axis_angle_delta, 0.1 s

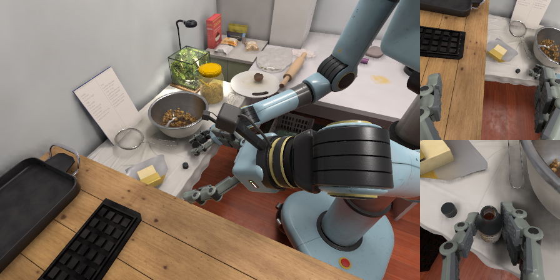R 570 -315 35, 76 -27 -58, -33 -94 1, 28. L 613 21 349, 53 -64 -56, -69 -71 16, 104. Camera 667 271 670, -18 -68 -71, -95 31 -5

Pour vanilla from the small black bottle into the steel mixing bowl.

right position: 0.0 0.0 -0.3; rotation: 0.63 0.68 -0.38 0.1; gripper: 0.0
left position: 0.0 0.0 0.0
